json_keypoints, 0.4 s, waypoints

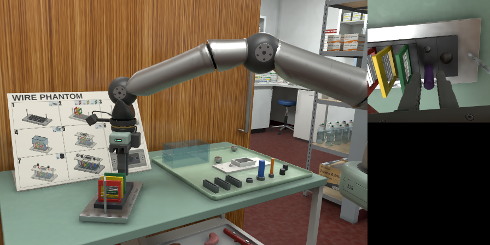R 718 -195 935, 0 0 -100, -24 -97 0, 21. Base. Camera 739 643 1242, -21 -96 -19, -98 21 4
{"arm": {"points": [718.1, -194.7, 1054.8, 723.1, -175.2, 934.8, 713.3, -214.7, 934.8]}, "base": [0.0, 0.0, 0.000]}

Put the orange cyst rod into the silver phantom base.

{"arm": {"points": [713.6, -195.4, 1092.3, 718.6, -175.9, 972.3, 708.8, -215.4, 972.4]}}
